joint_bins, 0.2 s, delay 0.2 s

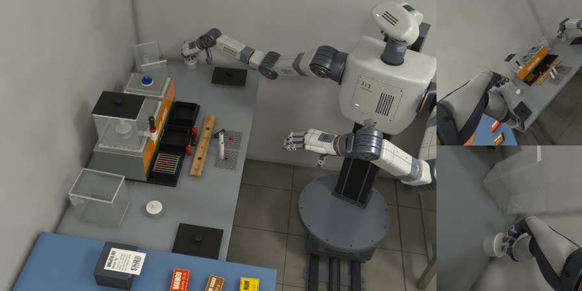R joints -28 47 96 49 27 -49 -50, -64 -944 76, -43 -32 -85, 59 -81 0, 4, tips 16 35 124, 24 55 125, 6 53 125, -9 41 58, -21 41 53. L joints 85 7 -42 69 97 -82 -30, 573 -87 458, 0 -36 -93, 0 93 -36, 96, tips 15 12 123, 21 -106 124, 4 -106 125, -13 -107 122, -28 -104 102. Torso joints 620. Base. Camera 1542 194 1527, -59 -35 -73, -52 85 1

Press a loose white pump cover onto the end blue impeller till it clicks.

127 128 129 130 128 125 129 0 128 128 128 128 128 128 128 128 128 128 128 128 128 128 128 128 128 128 128 128 128 128 255 128 128 128 128 128 128 128 128 128 128 128 128 128 128 128 128 128 128 128
